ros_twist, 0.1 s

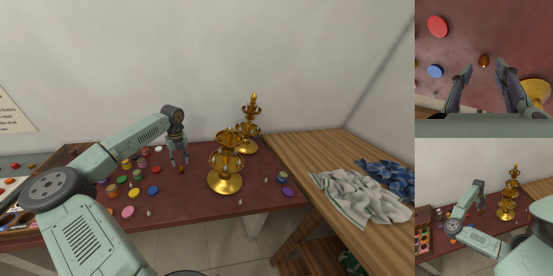R 741 -82 87, 0 0 -100, 14 -99 0, 47. Base. Camera 238 -32 567, 76 -29 -58, -36 -93 0

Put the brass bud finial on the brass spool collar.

twist: {linear: {x: -0.001, y: 0.000, z: -0.105}, angular: {x: 0.00, y: 0.00, z: 0.00}}
gripper: {position: 0.047}
cmd_vel: {linear: {x: 0.000, y: 0.000}, angular: {z: 0.00}}
